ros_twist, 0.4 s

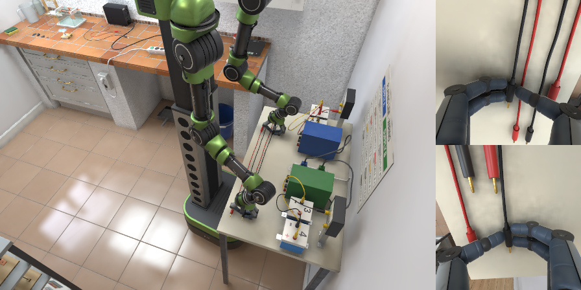R 305 -318 -1, 0 -1 -100, 99 15 0, 9, tips 0 -14 128, 12 12 130, -12 12 131. L 237 215 -1, -1 0 -100, -99 -15 1, 12, tips 0 18 128, 12 -11 130, -12 -11 131. Base. Camera 531 -876 1180, -34 56 -76, 87 48 -4

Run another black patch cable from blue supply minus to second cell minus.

right_twist: {linear: {x: 0.001, y: 0.000, z: 0.000}, angular: {x: 0.00, y: 0.00, z: 0.00}}
right_gripper: {position: 0.000}
right_thumb: {thumb_x: 0.000, thumb_y: 0.034, thumb_z: -0.020}
right_index: {index_x: 0.000, index_y: -0.019, index_z: -0.013}
right_middle: {middle_x: 0.000, middle_y: -0.013, middle_z: -0.012}
left_twist: {linear: {x: 0.000, y: 0.000, z: -0.001}, angular: {x: 0.00, y: 0.00, z: 0.00}}
left_gripper: {position: 0.008}
left_thumb: {thumb_x: 0.000, thumb_y: 0.008, thumb_z: 0.000}
left_index: {index_x: 0.000, index_y: 0.013, index_z: 0.000}
left_middle: {middle_x: 0.000, middle_y: 0.014, middle_z: 0.000}
cmd_vel: {linear: {x: 0.000, y: 0.000}, angular: {z: 0.000}}
